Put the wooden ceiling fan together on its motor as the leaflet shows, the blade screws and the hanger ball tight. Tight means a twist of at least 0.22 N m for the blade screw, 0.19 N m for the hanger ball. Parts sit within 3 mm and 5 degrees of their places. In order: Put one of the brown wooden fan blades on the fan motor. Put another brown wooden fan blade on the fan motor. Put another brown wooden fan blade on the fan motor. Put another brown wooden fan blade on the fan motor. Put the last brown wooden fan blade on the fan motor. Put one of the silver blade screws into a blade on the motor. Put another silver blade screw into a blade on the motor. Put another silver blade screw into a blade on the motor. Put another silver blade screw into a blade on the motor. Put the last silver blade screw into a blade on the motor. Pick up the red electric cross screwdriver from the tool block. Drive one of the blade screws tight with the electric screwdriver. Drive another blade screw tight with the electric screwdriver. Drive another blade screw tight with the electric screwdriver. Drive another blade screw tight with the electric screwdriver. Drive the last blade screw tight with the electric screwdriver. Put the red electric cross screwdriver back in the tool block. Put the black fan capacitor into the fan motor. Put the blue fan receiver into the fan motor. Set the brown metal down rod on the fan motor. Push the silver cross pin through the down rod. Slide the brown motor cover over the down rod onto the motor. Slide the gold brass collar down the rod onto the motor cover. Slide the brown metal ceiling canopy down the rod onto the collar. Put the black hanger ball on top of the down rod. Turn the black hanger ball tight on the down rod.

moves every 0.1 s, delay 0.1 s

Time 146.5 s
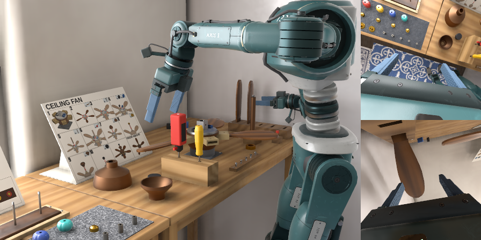C514 R590611780412506548452502412090e622595681 L488571541470594518549499587110e558519479

R507526510498507499500
R504514506
hold
hold
R500500500
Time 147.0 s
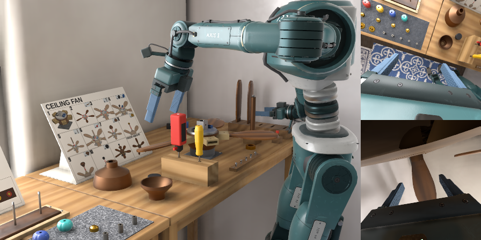C514 R592622784418509556444500417090e619595685 L488571541470594518549499587110e558519479

R498500501
R489501508499501500500
R479501515
R474502518
R475503518
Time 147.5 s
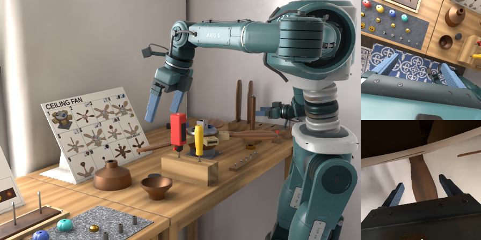C514 R586623789418509557443500418090e616595687 L488571541470594518549499587110e558519479

R479502514
R485501511
R492501506
hold
hold
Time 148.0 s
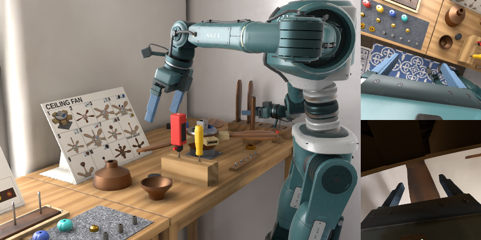C514 R578624794418509557443500418090e611594693 L488571541470594518549499587110e558519479

hold
R500500500500500500460
R500500500500500500460
R500500500500500500460
R500500500500500500460
R500500500500500500460
R500500500500500500490
